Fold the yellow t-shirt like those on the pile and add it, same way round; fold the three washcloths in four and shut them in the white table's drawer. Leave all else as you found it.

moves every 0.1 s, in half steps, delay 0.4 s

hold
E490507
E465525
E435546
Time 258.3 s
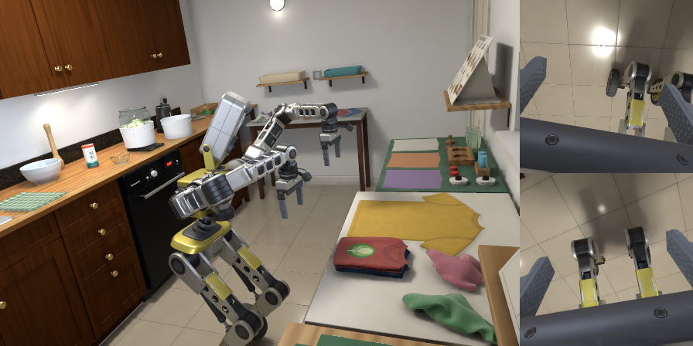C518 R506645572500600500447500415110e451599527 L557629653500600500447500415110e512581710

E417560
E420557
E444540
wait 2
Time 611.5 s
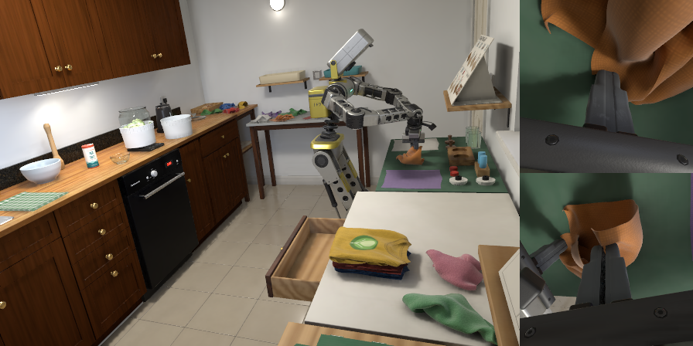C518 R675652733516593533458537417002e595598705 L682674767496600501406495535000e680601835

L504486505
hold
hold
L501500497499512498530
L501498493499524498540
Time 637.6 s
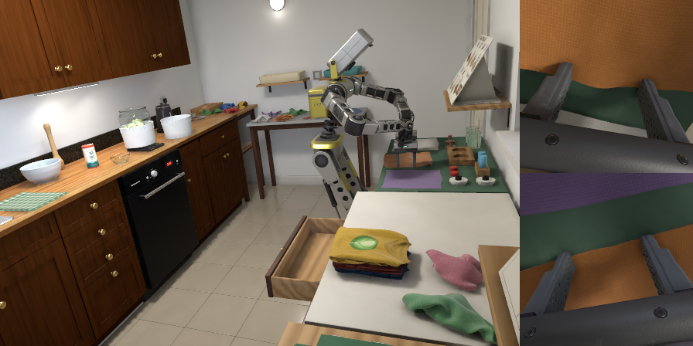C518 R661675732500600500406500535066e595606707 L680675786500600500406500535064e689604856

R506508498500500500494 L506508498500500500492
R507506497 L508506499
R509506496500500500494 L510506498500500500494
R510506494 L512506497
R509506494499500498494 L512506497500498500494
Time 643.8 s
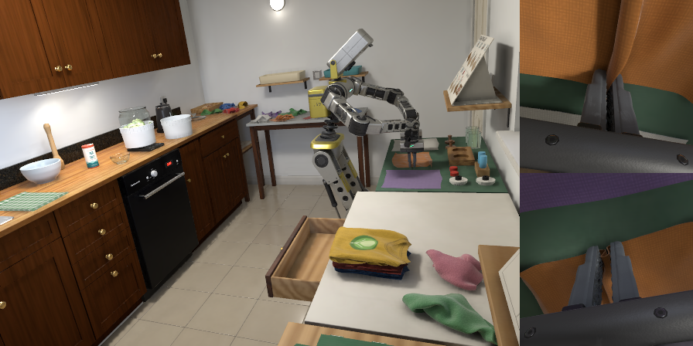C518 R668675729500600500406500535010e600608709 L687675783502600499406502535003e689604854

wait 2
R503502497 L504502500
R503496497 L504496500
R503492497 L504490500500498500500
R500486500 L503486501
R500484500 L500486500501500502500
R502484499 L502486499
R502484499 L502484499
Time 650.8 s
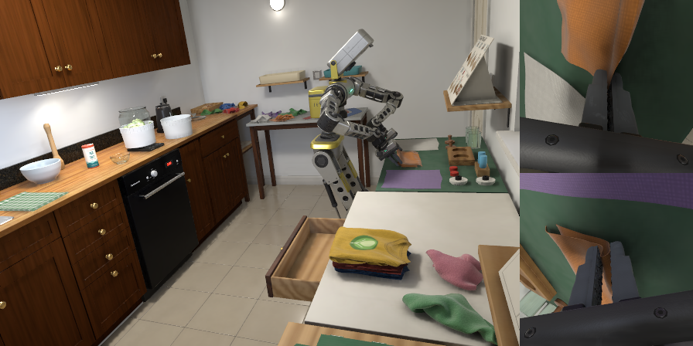C518 R654671734561579501424558529010e563596705 L673670788562575477430566527002e686608851

R479502506504496500500 L477502507501500502500
R483502505 L481502506
R487502505503498501500 L487502505
R489502504504498500500 L491502504
R493502503 L493502503501500502500
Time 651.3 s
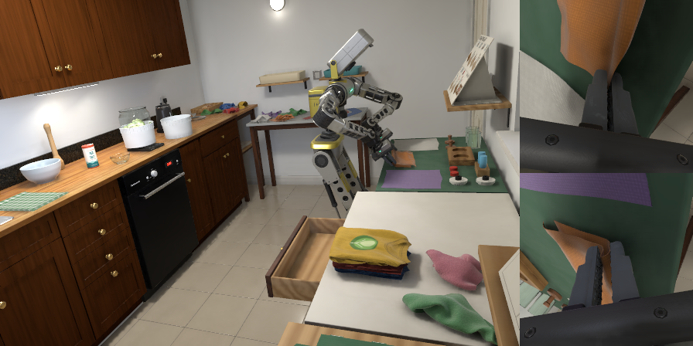C518 R647671737561579507423557529010e558591705 L666670791561576477429565527002e685609850

R496500501 L494500502
R498500501
hold
hold
R504492499501500502500 L502494499501500502500
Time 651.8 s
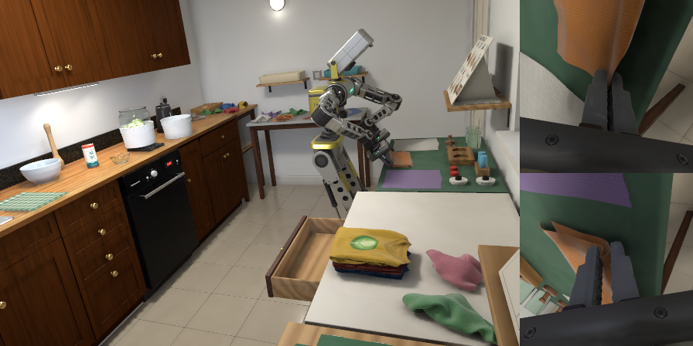C518 R644671738561579510422556529010e557589705 L663671792560577477428564527002e684611849

R506484498502500506500 L506486498500500506500
R507480497503500507500 L507482497502500510500
R507480497504500509500 L506482498504500509500
R506480498504500509500 L506482498504500509500
R506480498504500509500 L506482498504500509500
R504478499504500509500 L504480499504500509500
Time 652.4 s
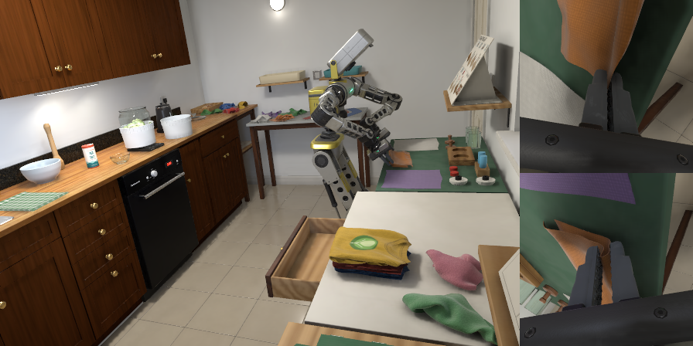C518 R644669738559580511421554530010e557588705 L663669792558578478427562528002e685610850

R504476499504500509500 L504478499504500511500
R502472499504500511500 L504476499505500513500
R500470500505500513500 L502474499503500514500e509480507
R500466500505500513500 L500470500503500514500
R498462501503500514500 L498466501506500515500
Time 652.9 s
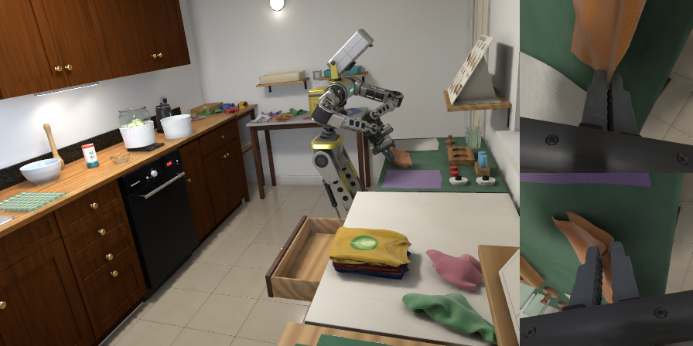C518 R646664737552584514417546531010e557586705 L665664791551584481421554530002e687607852

R496458501504500516500 L496462501507500517500
R495456504506500515500 L496458501507500517500
R493458503507500517500 L494456502507500517500
R489464504507500519500 L493460503507500519500
R485476506507500519500 L491470504506500521500
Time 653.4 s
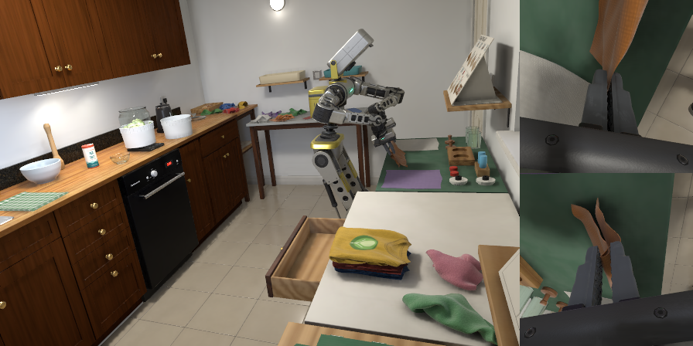C518 R646656737543589517413536533010e558585704 L665657791541590484416544532002e690602855

R483488507507500519500 L487480505506498521500
R475494508506500521500 L477488507508500520500
R466496512507500523500 L470494510509500522500
R460498514509500522500 L462498513510500524500
R458502515509500522500 L459500516510500524500e499498498
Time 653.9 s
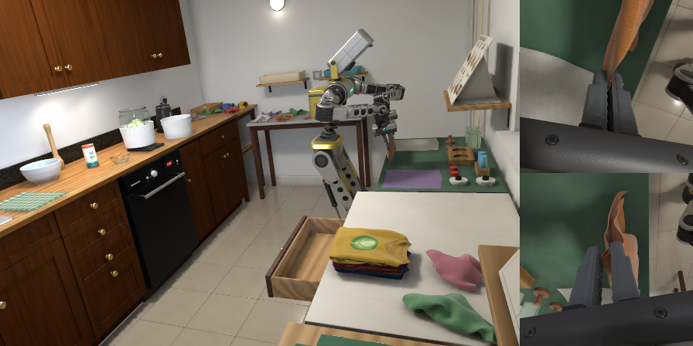C518 R643645739527593523408518535010e560585704 L663646792523597491409525534002e691598856

R460514514504500520500 L457506515506500521500e503490501
R462528513500498517500 L460516514506500519500e501500504
R472542511499498513500 L467534513507500517500
R483552507498500512500 L476550510506500515500
R496556501497500508500e521520498 L488558503504500509500
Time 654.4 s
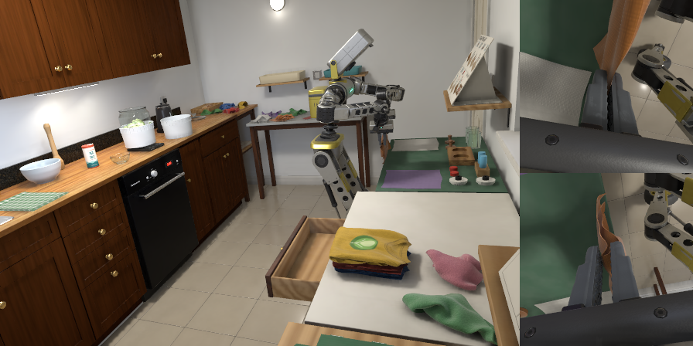C518 R634644742508595530407497535010e561586703 L654644795502600499406502535002e691599856

R506552498494498507500e527524498 L502558499502500506500
R520538492492498507500e538530498 L515546494500500506500
R534528488493500509500 L529532491500500506500
R545518484493498509500 L542522485502500506500
R549514482494498511500 L551516482503500507500
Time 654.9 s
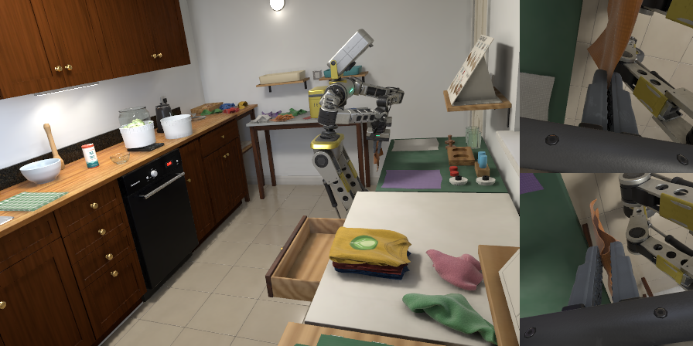C518 R628656744496595530407485535010e564590703 L647654798488599504407488535002e690604858

R549512482496498510500 L551512482503500507500
R545510484497498508500 L547510483502500506500
R542510485497498508500 L543510483500500506500
R540508486497500508500 L542508485500500506500
R538508487497500508500 L538510487502500506500
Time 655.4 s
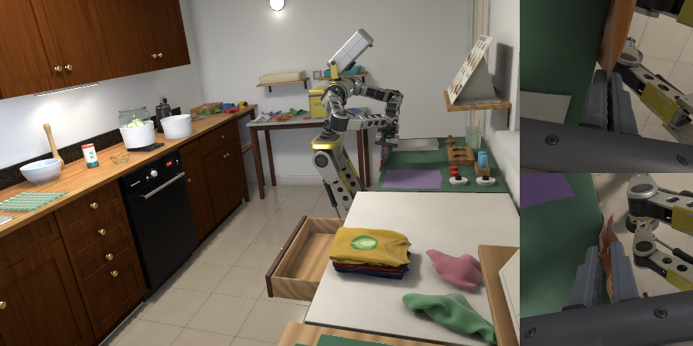C518 R637663741487596524408479534010e577599703 L655663795482598506408481535002e689607859

R535508486496498506500 L536508488502500506500
R533510487497498508500 L533508487502500506500
R530510490497498508500 L532510487502500506500
R529510491499498507500 L530510488502500506500
R526510490499500507500 L527510491502500506500
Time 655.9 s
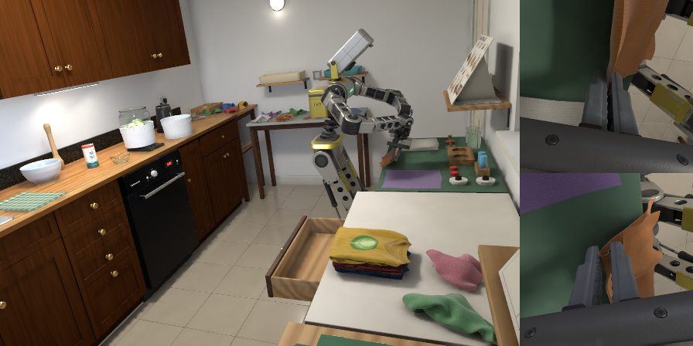C518 R649666737479595521410472534010e591605706 L667666790476597508409475534002e689607857

R524510490499500507500 L525510492501500504500
R523510493499498507500 L522510491501500504500
R521508494499498507500 L522508491501500504500
R521508494499498507500 L520508492501500504500
R519506493500500506500 L519506494501500504500
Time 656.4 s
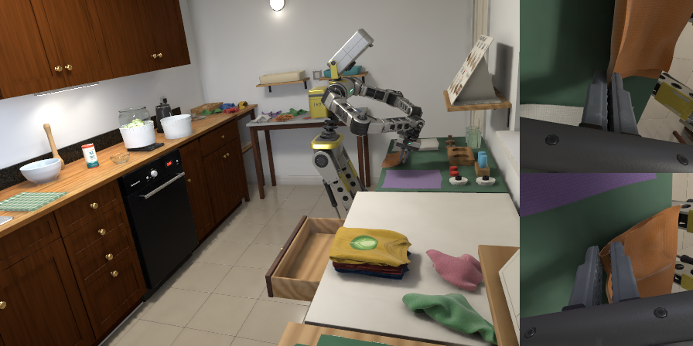C518 R657668733471594519412466533010e602607710 L676668787471595511411469534002e687608853

R519506493500500506500 L517506495501500504500
R517506493500498506500 L519506493501500504500
R516506496500498506500 L517506493
R509504496 L509504496
hold
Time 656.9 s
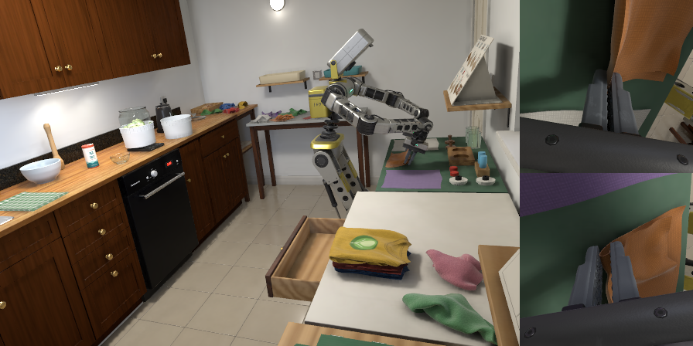C518 R662670731464592519414460532010e611609714 L681671785467594512412465533002e685608848

R500500500 L500500500
hold
hold
hold
R500498500 L502498499
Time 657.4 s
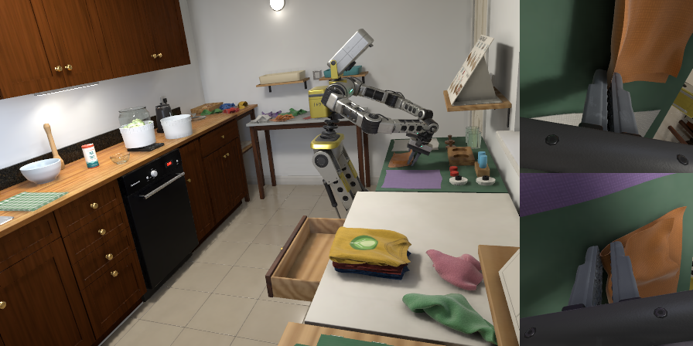C518 R666672730461590519415457531010e616609717 L685672784466593513413463533002e683607845

hold
R502498499500502500510 L502498499500500500511
R502498499500502500503 L502498499
R504498500 L504498499
L504498499
R504500499499500498508 L506500498500498500508
R504500499 L506500498
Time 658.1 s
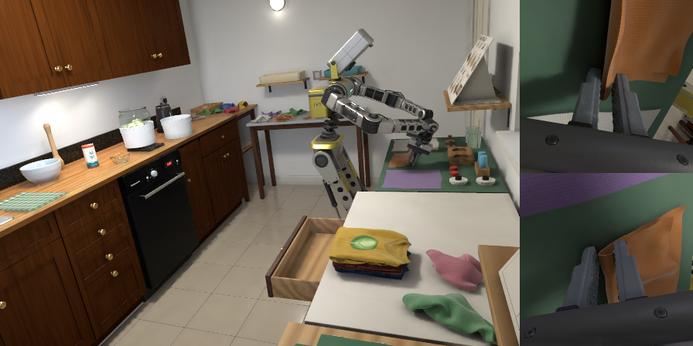C518 R666671730461590519416457532020e616609717 L685671784466593513413463533013e683607844

R504498499500500500503 L506500498500500500503
R506500498497500499500 L507500497499500498500
R507500497496500495500 L509500496498500494500
R511500496496500491500 L513500495497500493500
R517498493496500489500 L516500496496500491500
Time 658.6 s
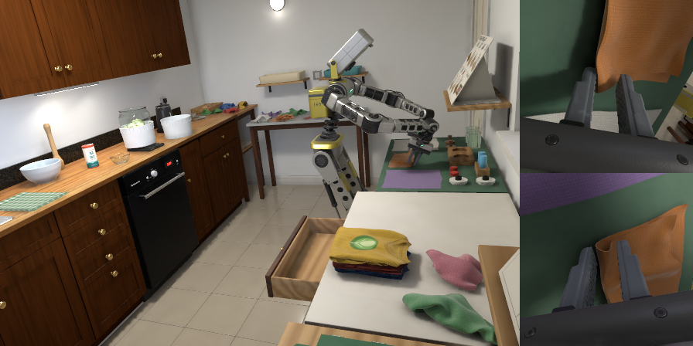C518 R667671730462590519415457532024e617609717 L686671783466593513413463532024e683607844

R520500492495500487500 L519500494496500491500
R523500493492498486500 L521500494496500491500
R522500491492498486500 L522500491496500489500
R522500491495500487500 L522498491495500487500
R525498492494500485500e500490494 L523498493497500486500
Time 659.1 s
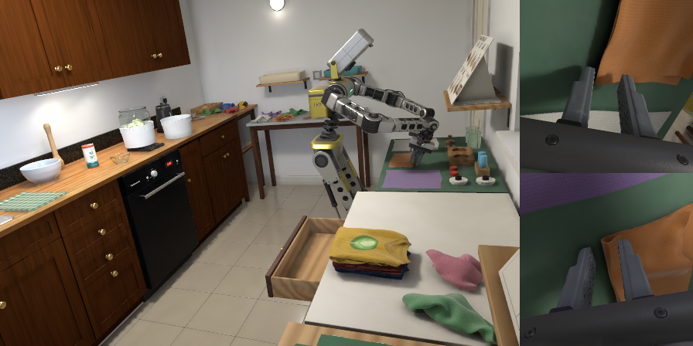C518 R670671729468593515413464533024e616608717 L690671782471595510411469533024e683606844

R525496492492500486500 L524498495497500486500e508486503
R520496492492500486500 L522496495495500487500
R516494491492500486500 L519492499495500487500
R511482496494496485500 L512484504495500487500
R506470498496492484500 L510474509495500487500
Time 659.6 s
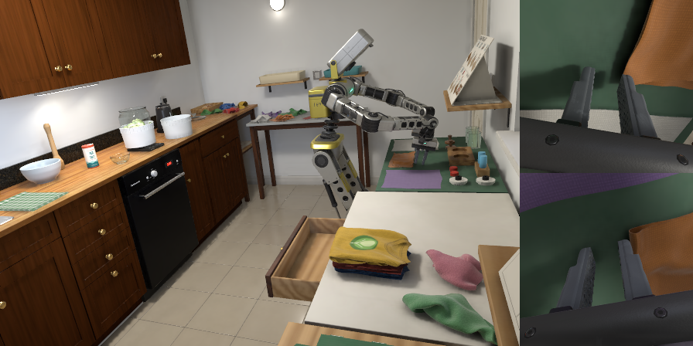C518 R676671726479597509409477534024e616607716 L695671780481598507408480534024e684604844

R504460499497490486500 L509462516496500489500
R502458499496488489500 L510456520498498490500
R500464500496482491500 L510458524499492492500
R498474501500476494508 L507462529498486494500
R495480504501472497500 L502468538499480498500
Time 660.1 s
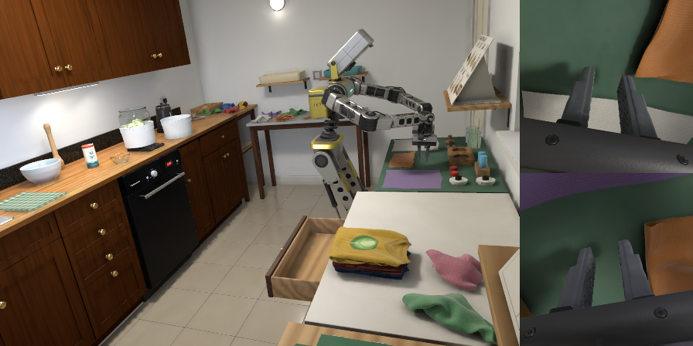C518 R680667725492600503406492533024e612605713 L700667780493600502407493535024e688601849

R491484506500468500500 L499470546500476500500
R488486507500466500500 L492470551501474502500
R486488508500466500509 L490472556501474502500
R483488507500466500500 L488474561500476500500
R482490509500468500500 L487476564500476500500e506486564
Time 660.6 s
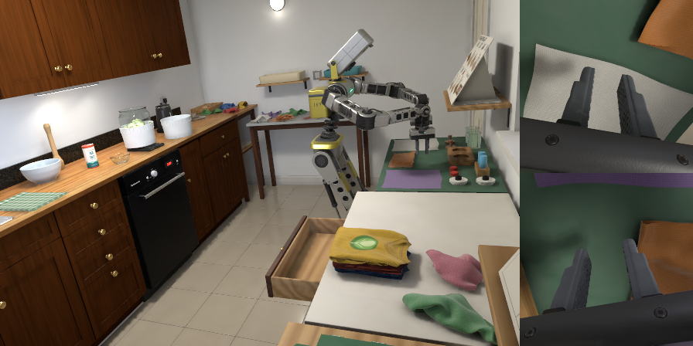C518 R679658725500600500401500511032e609602710 L702656789500600500403500523024e693597859

R482492509501468502500 L487478564501476502500
R482496509501468502509 L487480564503476501500
R484498509500470500500 L488484561503476501500
R484498509500470500500 L489486558501478502500
R484498509500470500500 L491488558501480502500
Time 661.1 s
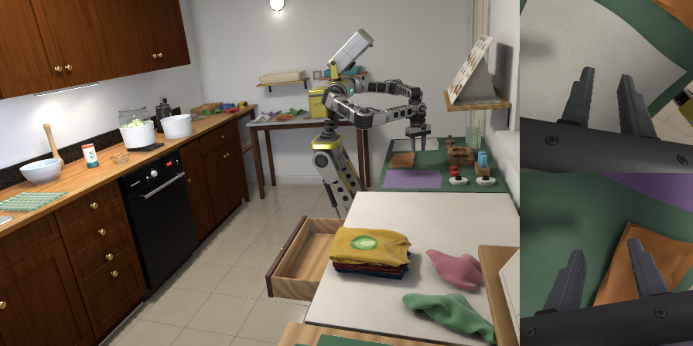C518 R675654728500600500402500480041e606600708 L699648805500600499400500499024e696594876

R486500508500470500500e491490495 L490490556500480500500
R486500508500470500500 L490492556500480500500
R486500508500470500500 L490492556501480502500
R486502508500470500500 L489492554503480501500
R488502507501472502500 L491492553502482499500
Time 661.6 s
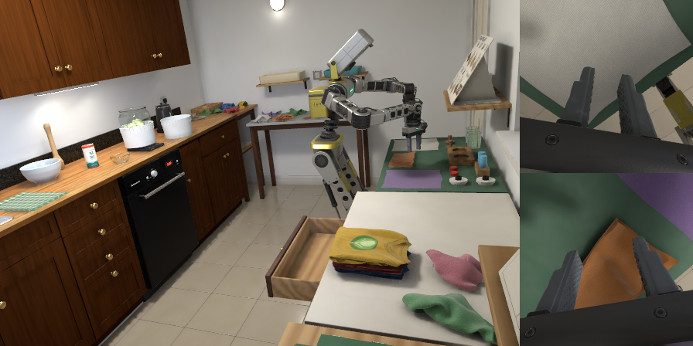C518 R670654730500600500412500452050e602599707 L696644822499600500402499478024e695592892

R489502509501474502500 L491492553500482500500
R489502509500476500500 L490494551500482500500
R488504507500476500500 L492494549501484502500
R487504505500476500500 L492494549501484502500
R488504507500476500500 L492496549500484500500
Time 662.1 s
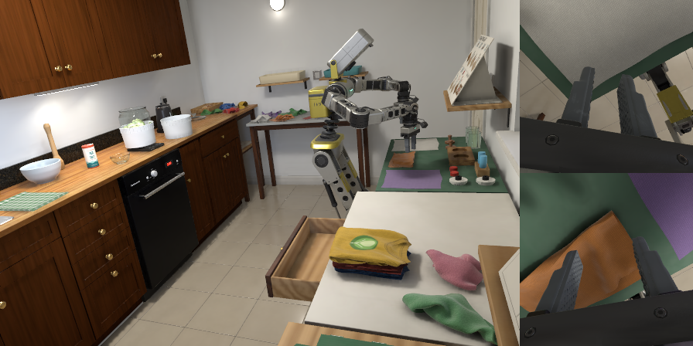C518 R667654732499600500429500430050e600598706 L694642836500600500408500461024e690591907

R489504509500478500500 L492498549500486500500
R490504506500478500500 L492498549500486500500
R490504506500478500500 L493498548502486499500
R488504507500480500500 L493498546502486499500
R490506506500480500500 L492498544501486502500
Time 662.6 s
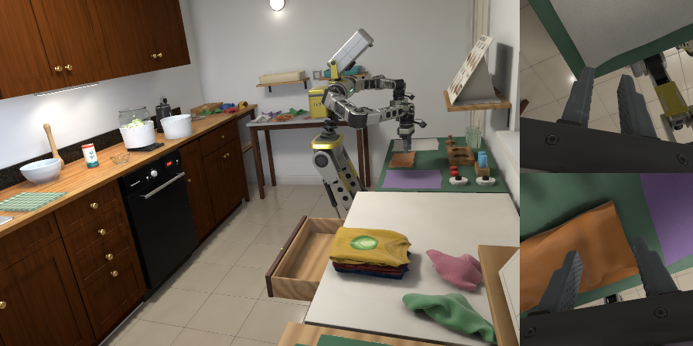C518 R664655734500600500447500415050e598598705 L691640850500600499415499447024e683589921

R493504505 L493500526
L499500509500498500500
hold
L500500500
R500502500
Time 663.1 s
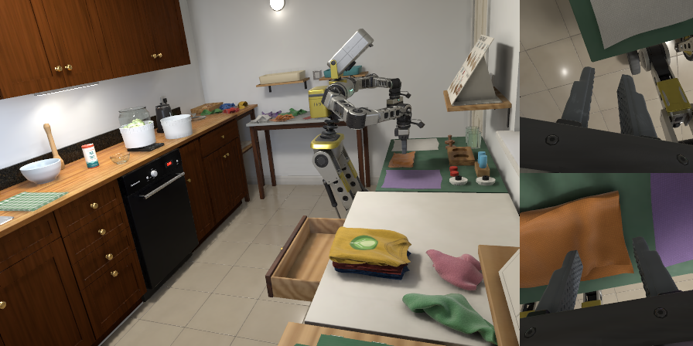C518 R661656736500600500464500407050e596598705 L689640862499600500423499436024e673586932

R496510501502498499500
R491522504
R485536506502500499500
R486546508504500499500
R490550506
R496550501502500499500
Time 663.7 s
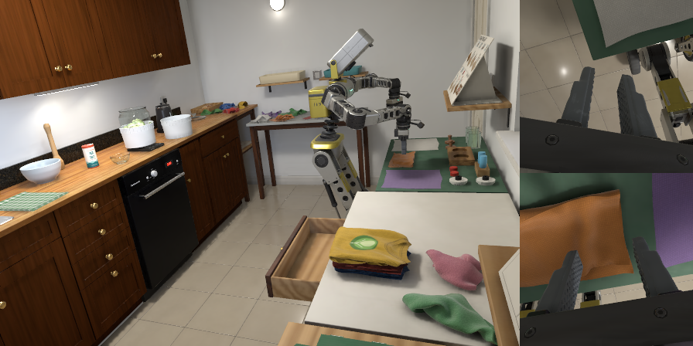C518 R660657736500600500465500406050e595598705 L689640863499600500423500436024e672586933

R500540500
R500530500
R498516501
hold
hold
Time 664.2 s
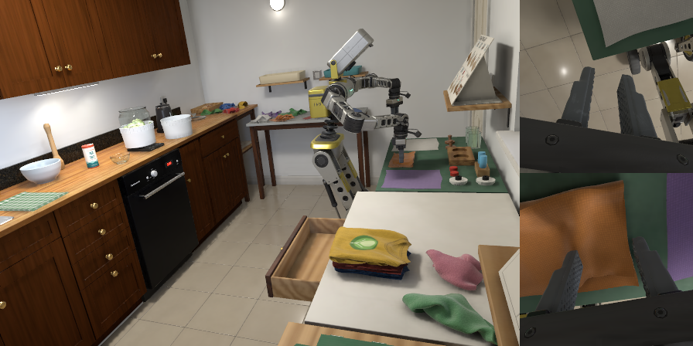C518 R658668738501600502465503406050e593603706 L689640863499600500423500436024e672586933

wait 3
R500502500
R500506500
R500508500
R500508500
R501506502
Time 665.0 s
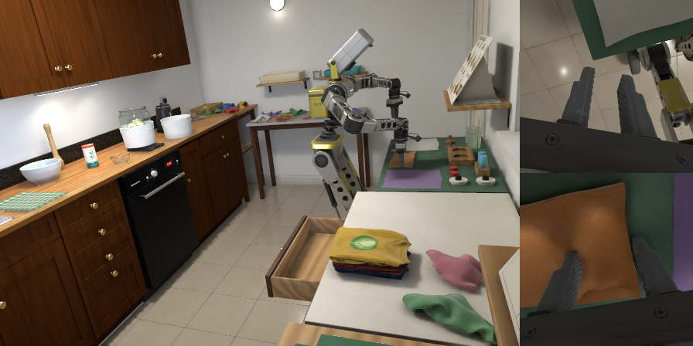C518 R657673738501600503465503406050e593604706 L689640863499600500423500436024e672586933

R501506502
hold
hold
R501504502500500500495
R501506504
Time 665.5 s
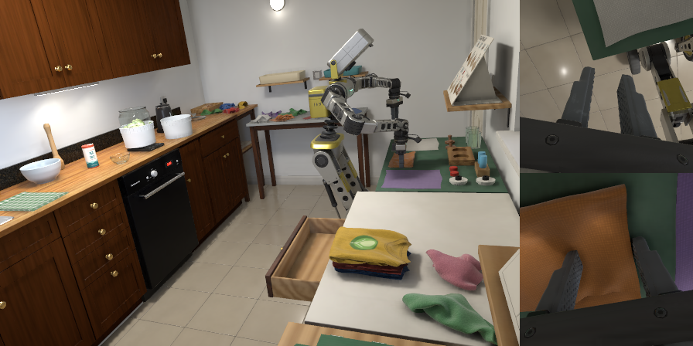C518 R658675738501600502465503406050e593605706 L689640863500600500423500436024e672586933

R500506504500500500496
R500506506
R500506506500500500495
R501508508
R500508506501500502496
R501506508
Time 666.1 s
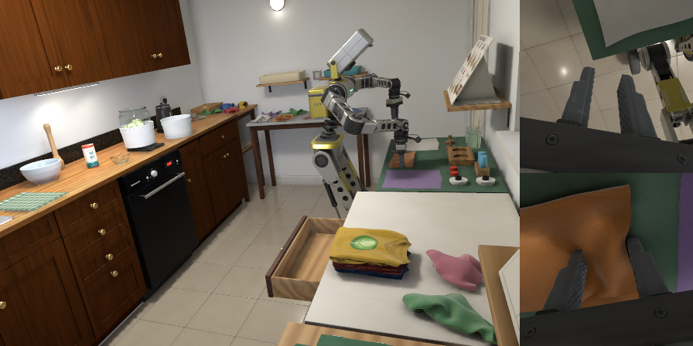C518 R658675738501600502465503406041e593605707 L689640863500600500423500436024e672586933

R500506506500500500495
R501508508
R500508506500500500496
R501508508
R500508506501500502496
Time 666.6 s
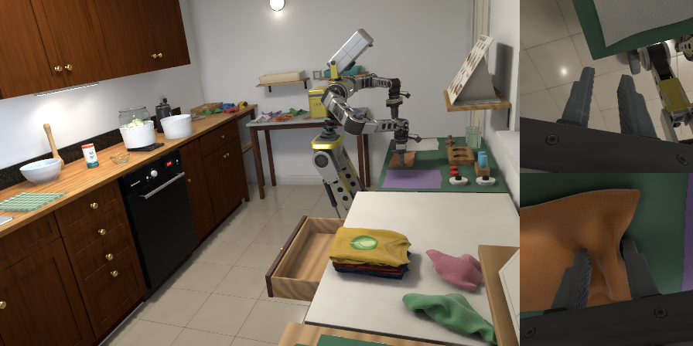C518 R658675739501600503465503406031e594605707 L689640863500600500423500436024e672586933

R501508508
R500506506500500500495
R501506508
R501508508500500500493
R502508510500500500493
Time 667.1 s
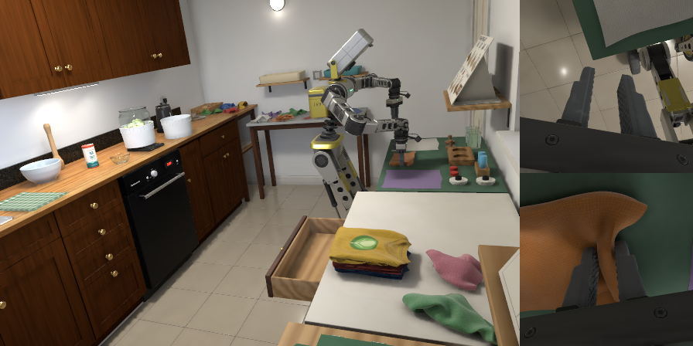C518 R659675741501600503465503406018e595606707 L689640863500600500423500436024e672586933

R503508512
hold
R499506509503498501500
hold
hold
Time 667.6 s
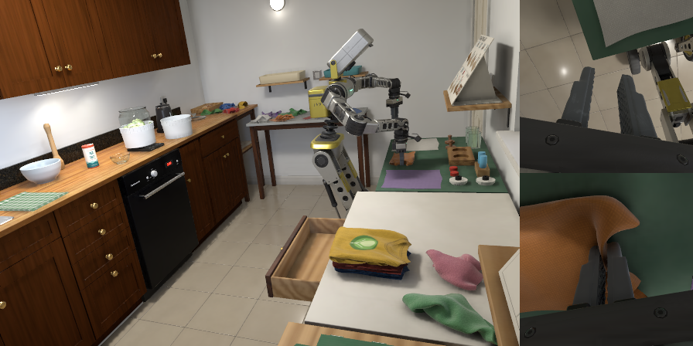C518 R659675742501600502465502406005e596606708 L689640863500600500423500436024e672586933

hold
R500506504
R500502506
R502496510500500500500
R505490513
R504486511498502501495
R504484509
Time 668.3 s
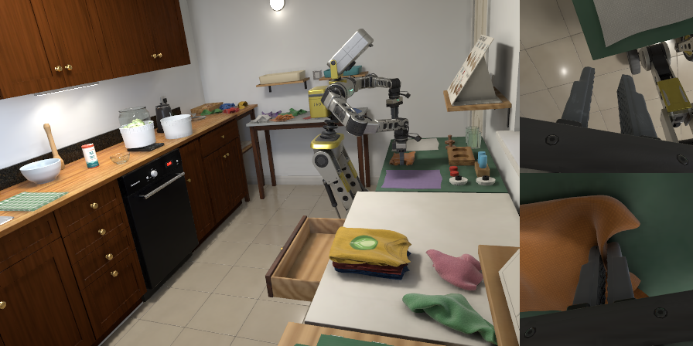C518 R660675743501600502465502406005e597606708 L689640863500600500423500436024e672586933

R506484510498500501500
R507482512
R507480517496500501500
R507478519
R507476519496500501500
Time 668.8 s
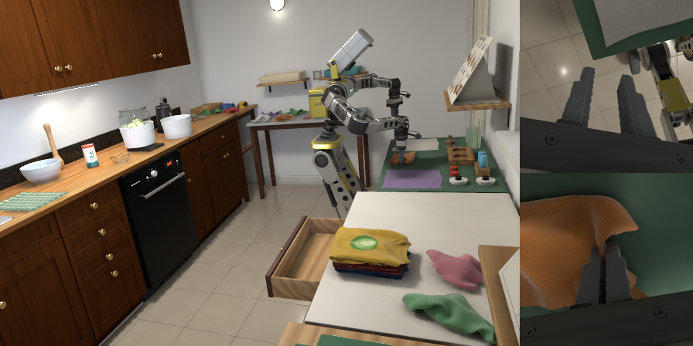C518 R660672745501600501465502407002e599606708 L689640863499600500423500436024e672586933

R509476522
R510476524496500501500
R510474526493500503500
R511474528487500505500
R513474532483500507500
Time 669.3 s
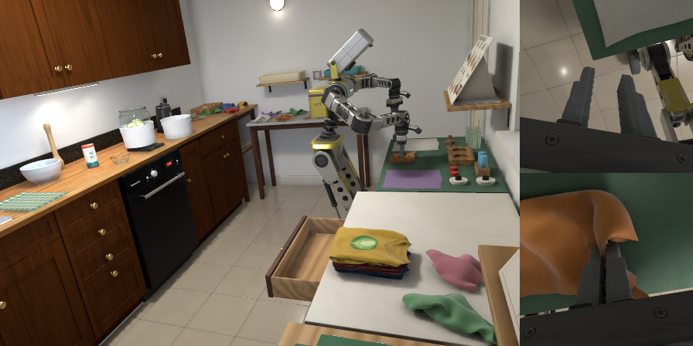C518 R663666750499600499465499406002e603606710 L689640863499600500423500436024e672586933

R513476533481500506500
R513480533479500506500e562486536
R513488532478500509500e565476538
R512498530478500509500e561474540
R510506526480500508500e553478541
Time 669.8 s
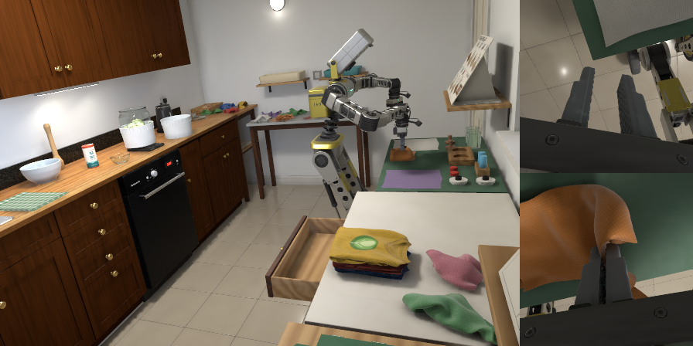C518 R666659757496599490465489407002e614605714 L689640863499600500423500436024e672586933

R510512524480500508500e550478544
R509516522479500506500e547478546
R507516523479500506500e544482551
R509516522481500507500e541484553
R509516522483500507500e540484557
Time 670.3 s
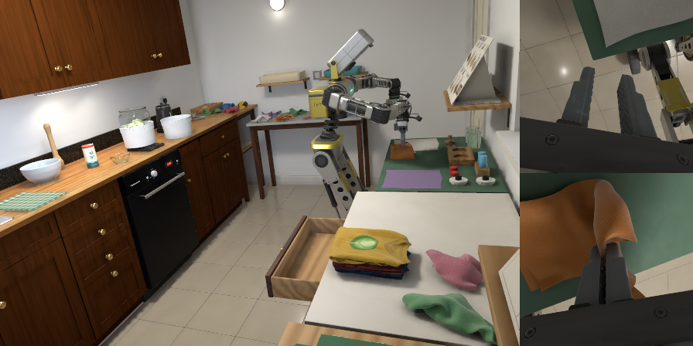C518 R669657765489595470467468411002e631600725 L689640863499600500423500436024e672586933

R509516522483500507500e537482559
R509516522483498507500e529486555
R508516520484498504500e524492555
R507516519486500503500e521494552
R507514519489500504500e518496551
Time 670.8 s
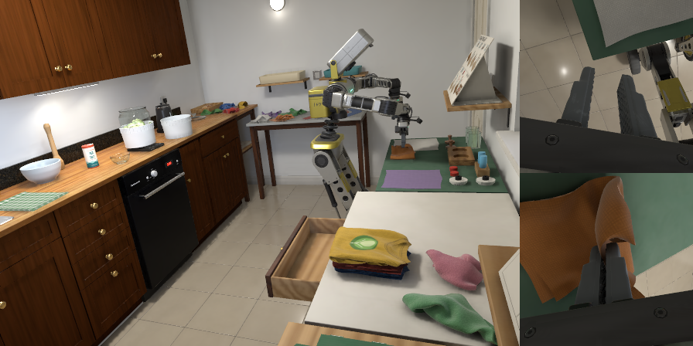C518 R671661771482587453469450419002e643595739 L689640863499600500423500436024e672586933

R507514517489500504500e512504545
R506512515489500504500e509504544
R503512514491500504500e508506540
R505512513493500503500
R505510513493500503500
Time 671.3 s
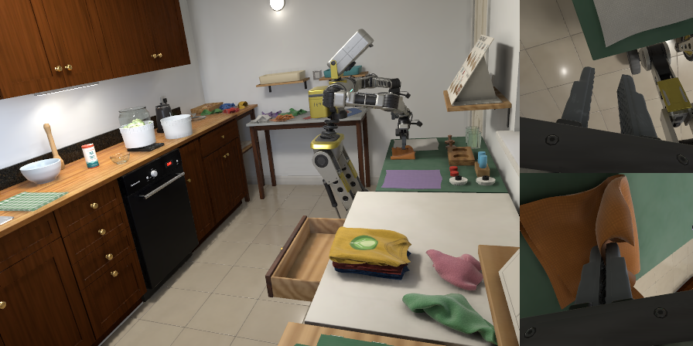C518 R674665776478579442472438426002e650593754 L689640863499600500423500436024e672586933

R504510511492500501500
R502506510494500500500
hold
hold
hold
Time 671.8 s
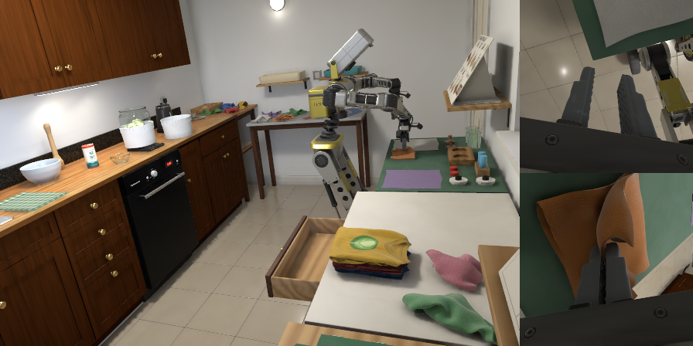C518 R675669781475572435475431433002e652595764 L689640863499600500423500436024e672586933

hold
R500500500502500499500
R502498499504500499510
R502496499504500499500
R500496500504500500500
R498496501506500500500
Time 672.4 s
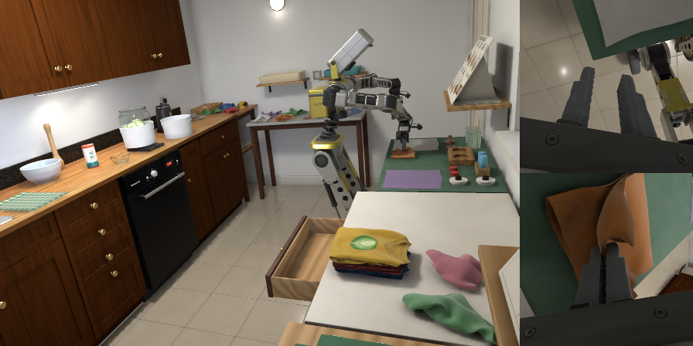C518 R676670782475570433475429434002e652597767 L689640863499600500423500436024e672586933

R498498501506500498509
R500500500506500498500
R500500500507500497500
R501500504513500495500
R502500510519498493500
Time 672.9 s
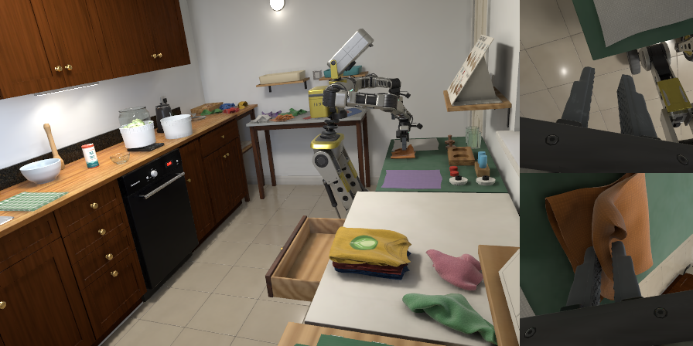C518 R676669782475573436475431432012e652595765 L689640863499600500423500436024e672586933

R503502518521500494500
R506506526523500493500
R507508529525500492500
R507506529524500490500
R507504529524500490500
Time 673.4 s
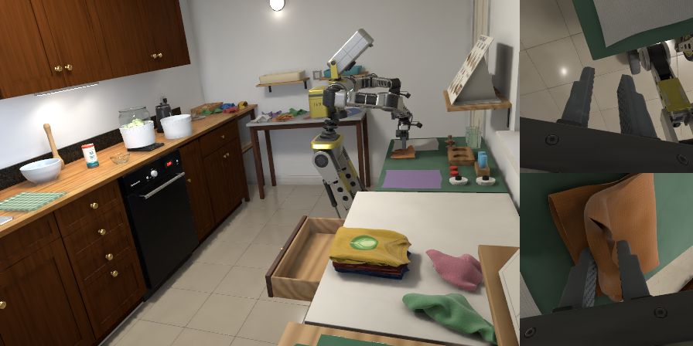C518 R676669783480580444472441425021e651594759 L689640863499600500423500436024e672586933

R512504530525500492500e494500481
R511504528523500493500e495498483
R510502524522500491500
R506492519520500492500
R504482516519500494510
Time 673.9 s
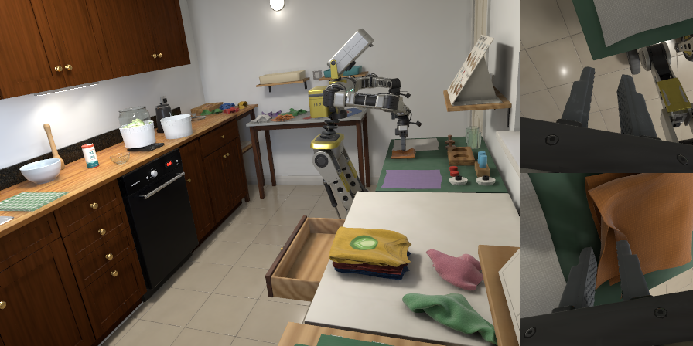C518 R678670790487592464468461414021e649594753 L689640863499600500423500436024e672586933

R504474511517500495500
R502470506515500494508
R499472498511500496500
R499474492507500497500
R497478486
